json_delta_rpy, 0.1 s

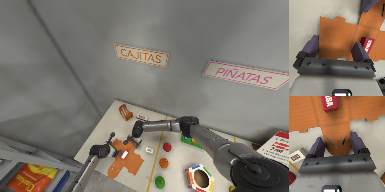R 456 -141 22, -7 42 -91, 96 27 5, 75. L 515 -12 27, 5 -42 -90, -96 -26 7, 94. Base. Camera 219 -50 861, 49 -42 -76, -65 -76 0

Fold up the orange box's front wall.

{"right": {"grip": 0.77}, "left": {"position": {"x": -0.7, "y": -0.2, "z": 3.2}, "grip": 0.99}}
